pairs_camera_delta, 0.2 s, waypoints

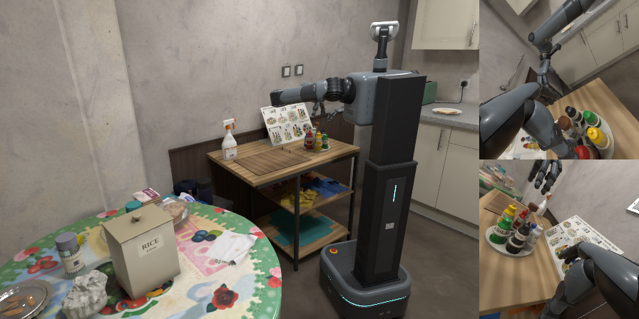R 721 -278 2288, -24 90 37, -97 -24 -3, 96, tips 17 -13 122, 29 106 123, 6 107 125, -18 107 121. L 523 -296 2057, 5 92 38, -74 29 -61, 96, tips 17 13 122, 29 -105 124, 6 -107 125, -13 -40 66. Base. Camera 762, -5 -93 -37

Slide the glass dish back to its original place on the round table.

R: position x=+0 y=+0 z=+0 rotation rx=+0.0 ry=+0.0 rz=+0.0 grip=-1 thumb thumb_x=+0 thumb_y=+0 thumb_z=+1 index index_x=+0 index_y=+0 index_z=+0 middle middle_x=+0 middle_y=+0 middle_z=+0 ring ring_x=+0 ring_y=+0 ring_z=+0 | L: position x=-1 y=-1 z=-14 rotation rx=-0.5 ry=-8.3 rz=-3.3 thumb thumb_x=+0 thumb_y=+0 thumb_z=+0 index index_x=+0 index_y=+0 index_z=+0 middle middle_x=+0 middle_y=+0 middle_z=+0 ring ring_x=+0 ring_y=+0 ring_z=+0 | base forward=+0 left=+0 turn_left=+0.0
